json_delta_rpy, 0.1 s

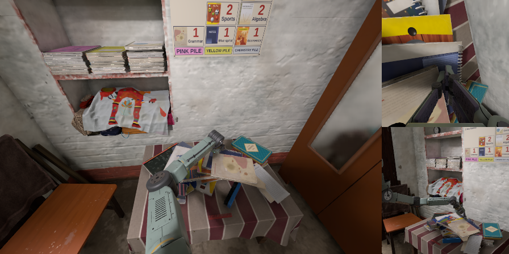R 928 -177 120, 47 -19 -86, 80 -32 51, 0. Base. Head 0 36. Camera 243 0 816, 81 0 -59, 0 -100 0

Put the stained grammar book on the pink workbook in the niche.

{"arm": {"position": {"x": -12.1, "y": 7.3, "z": 0.1}}}
